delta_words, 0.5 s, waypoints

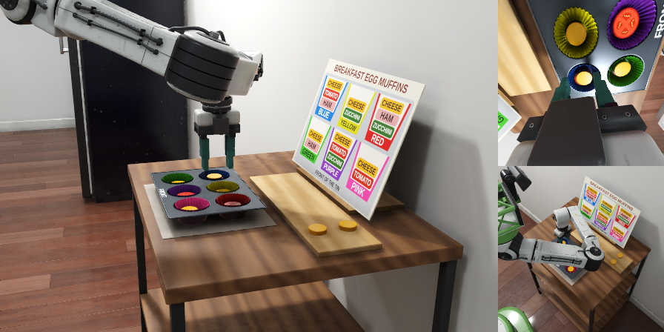R -71 376 1193, 0 100 0, -96 0 -29, 46. Base. Camera 442, 0 31 95, 100 0 0

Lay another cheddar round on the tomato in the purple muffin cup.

R right 149 up 14 near 134 tipaway 0 B500500500
